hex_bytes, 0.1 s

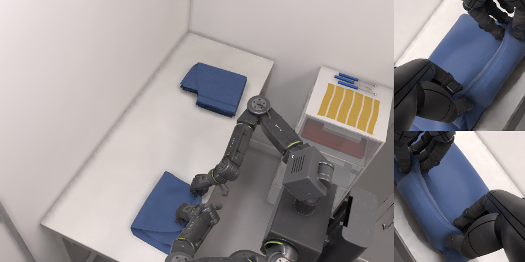R 130 1414 830, -1 100 0, -100 -1 6, 4, tips 15 31 104, 19 47 107, 7 48 107, -11 44 104, -25 44 93. L 83 1415 723, 0 100 0, 72 0 -69, 0, tips 17 -37 103, 17 -53 106, 3 -44 107, -11 -43 103, -25 -44 94. Base. Camera 2268, 7 77 63, 100 -9 0

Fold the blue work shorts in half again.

8008008008008008005F57FA75B7F37F884A7F680E82C7FE81686C7F28138317F68008008008008008005777F68A07F08077977F280677E7E58157BF7F48127D27EB800800800
